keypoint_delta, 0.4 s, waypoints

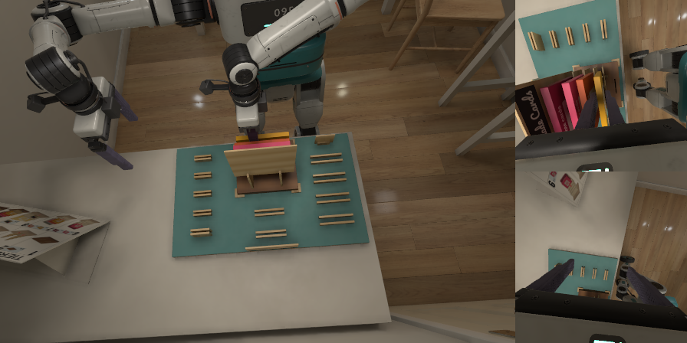R -376 624 344, 0 100 1, -7 0 100, 128. L -67 703 385, 1 100 -8, -6 8 100, 21. Base. Camera 888, -7 93 37, 100 8 0

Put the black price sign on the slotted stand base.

R500500500 L500494500499501508500500494 B500500500
